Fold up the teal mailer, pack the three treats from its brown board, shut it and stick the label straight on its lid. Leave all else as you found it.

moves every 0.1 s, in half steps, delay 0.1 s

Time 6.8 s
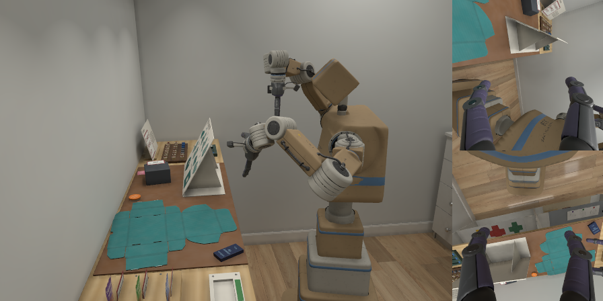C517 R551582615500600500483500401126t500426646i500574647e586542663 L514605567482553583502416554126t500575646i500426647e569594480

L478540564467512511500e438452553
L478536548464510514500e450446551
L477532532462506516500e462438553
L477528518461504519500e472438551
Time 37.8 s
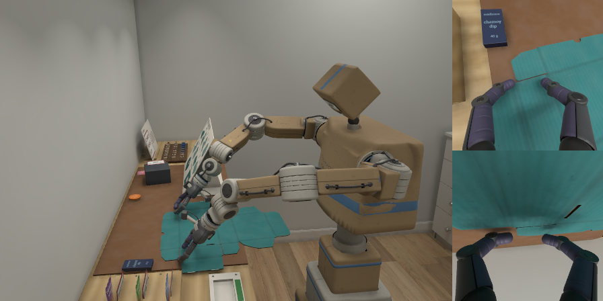C517 R444669582433571479516487402045t500469630i500530631e530593630 L461666508440578520514486598044t500531646i500470646e546590464

R518500502e500514518
R512498503e500506504
Re500504498
hold
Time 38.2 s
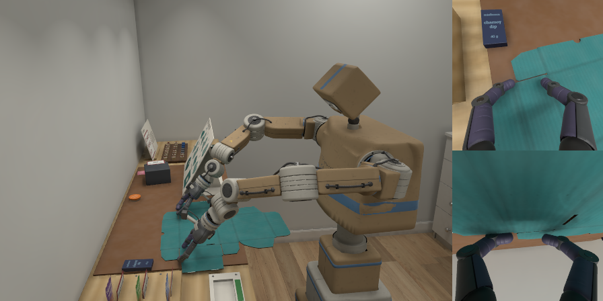C517 R446669582432571479516487402044t500469630i500530631e530595633 L461666508440578520514486598044t500531646i500470646e546590464

hold
hold
R516498501498498498500 L514498501
R530498503498498496500 L526496502500498498500
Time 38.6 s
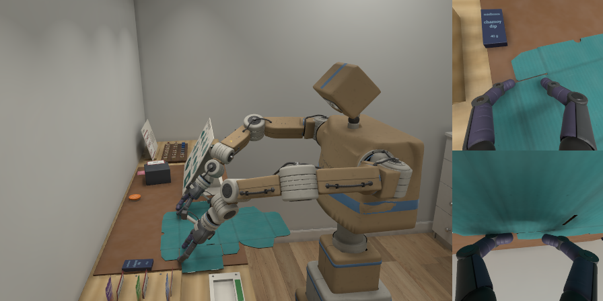C517 R446670582433571479516487402044t500469630i500530631e530595633 L461666508440578520514486598044t500531646i500470646e545590464

R544498504499498494500 L536496503500496496500
R552498505501498492500t500499500 L540498504500496496500i500499501
R556498505501498490500 L544498504503496494500
R558496503499498488500e505482516 L546498504503496494500
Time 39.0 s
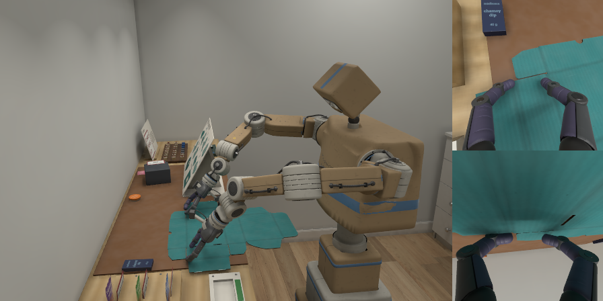C517 R457670583437575478517486403045t500469630i500530631e531592639 L470666508442579518511485598044t500531646i500470647e547587460

R558496505499498488500 L548498504503496494500
R558498505499496490500 L548498504501496494500
R556498505499496490500 L546500504501496494500i500499500
R552498505499498490500 L542500504503496494500
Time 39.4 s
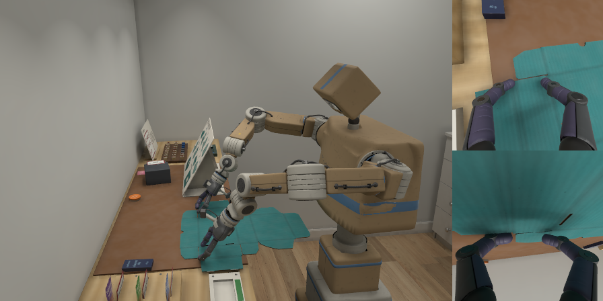C517 R469669584444579476518484403045t500468630i500530631e533588645 L479666509444581517507484598044t500531646i500470647e549586456

R544498502501498490500 L538500503503496494500
R538498501501498492500t500501500 L532500503
R532498501499498494500 L528500502500496496500
R528498503499498494500 L526500502
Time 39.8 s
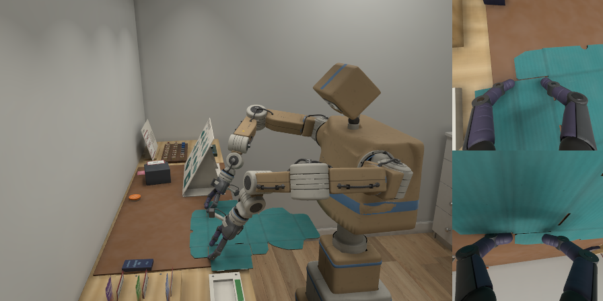C517 R478669584449582475519483403045t500469630i500530631e534587647 L486666509446582517504483598044t500531646i500470647e550585455

R520498502 L518500502i500499500
hold
hold
hold
L500474500i500498500
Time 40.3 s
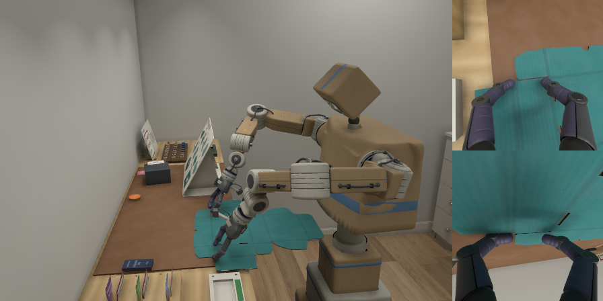C517 R480670585450583475519482403044t500469630i500530631e534587648 L488666509446583516504483598044t500531646i500470646e550584454

R502500500t500499501 L498448500500502498500
L507448513498510498500i500499500
L518462528496522500500i500501500
L529480537492530501500
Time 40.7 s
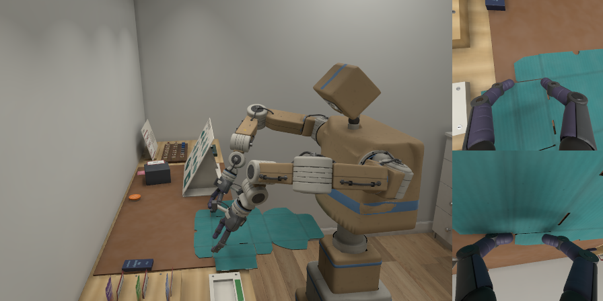C517 R480669585450583475519482403044t500469630i500530631e534587648 L488658510447583518507483598046t500531646i500468646e552580454

L534492543492534501500
Rt500499502 L536500545492534499500
L536502543492534499500
L538502546492534501500
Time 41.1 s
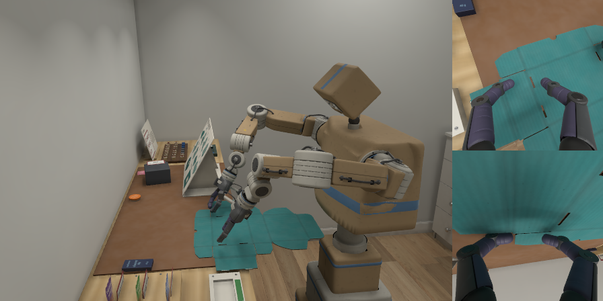C517 R480669585450583475519482403044t500469630i500530631e534587648 L496656520453584526533490594045t500531646i500469646e551577457

L538502546492536501500e494488524
Rt500498501 L536502543490534499500e492492525
L536500543492534499500e492496523
L536506543492534499500
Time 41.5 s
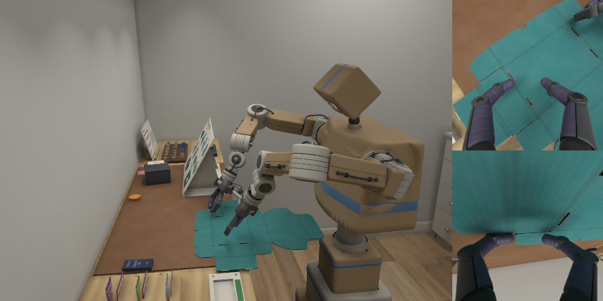C517 R480669585450583475519482403044t500469630i500530631e534587648 L503657529459586530554496584045t500531646i500469646e550575461

Rt500498502 L533514539492530501500
L522530526496520500500
L509540511
L504532500500502500500
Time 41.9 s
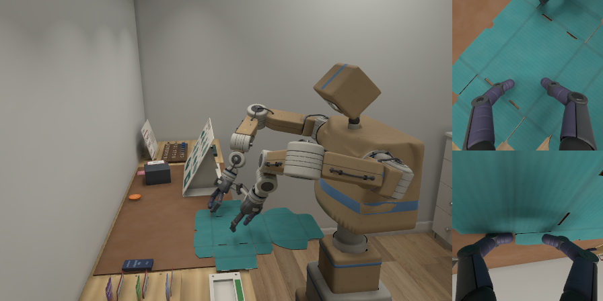C517 R480669585450583475519482403044t500470631i500530631e534587648 L509662537466588534570500571045t500531646i500469646e548576466

L502518498
L502510500
L502508500
Rt500498501 L502510500
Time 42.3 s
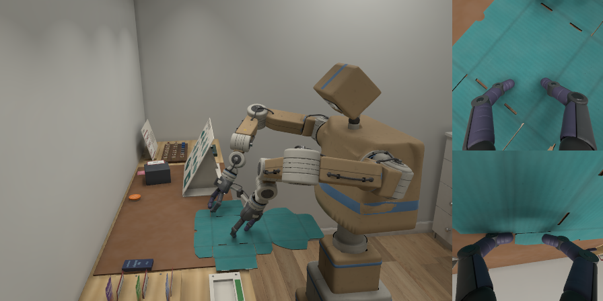C517 R480669585450583475519482403044t500469631i500530631e534587648 L510667537466587534571500570045t500531646i500469646e547580466

hold
Li500501501
Rt500498501 Lt500501501
R500496500
R496474502e502480496
R488448499498498502500 Lt500501501i500501501
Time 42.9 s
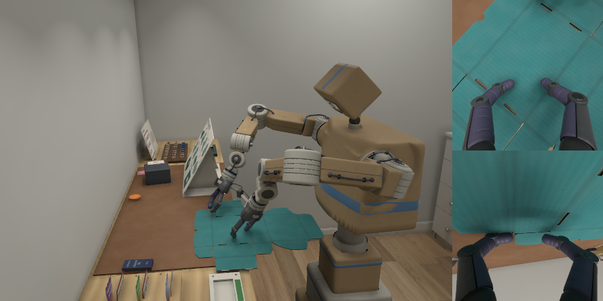C517 R480669585450583475519482403045t500468632i500530631e534585648 L510667537466587535571500570045t500531646i500469646e547580466

R484446480496484502500t500501499
R479462460492470501500 Lt500501501
R477478448488462501500 L502510500499500506500
R477490442486458501500t500501499 L504510500499500512500
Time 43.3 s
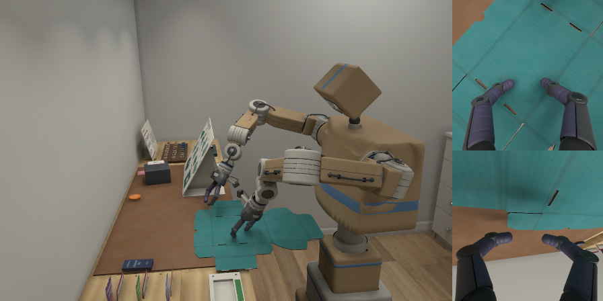C517 R476660580453582467530480407045t500468631i500530631e535582648 L510666537466587535571500570045t500531646i500469646e547580466

R477492442486458501500 L504510500497498512500
R477494442486456503500 L504510500497498512500t500501500
R477494442486456503500 L504512500499500514500
R479498442488458501500 L504512500499500514500i500500501
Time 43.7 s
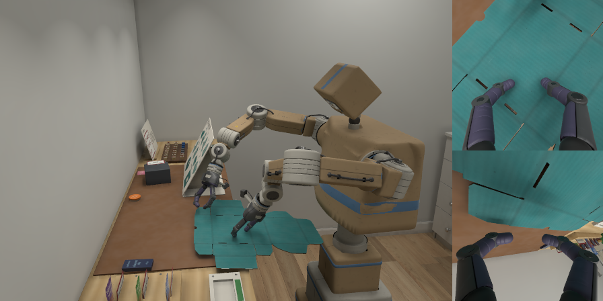C517 R471659565469577444561470426044t500469630i500530631e532589640 L510666537457583534571508570045t500531646i500470646e547581466

R486512453490468501500
R493526469492478501500
R497536486496490502500 L500510500t500501501
R504538496
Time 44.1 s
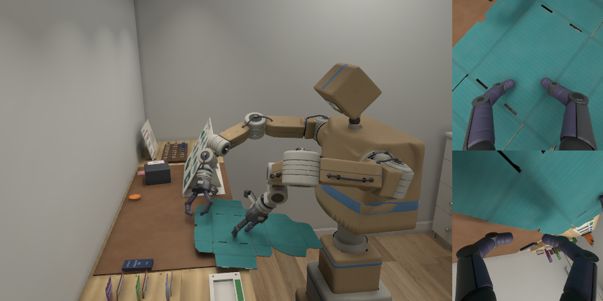C517 R468662556482572433575466443044t500469630i500530631e530596630 L510667537452581534570511570045t500531646i500470646e546581466

R514524501
R522508504498500500500
R526498504 Li500499501
R524496504
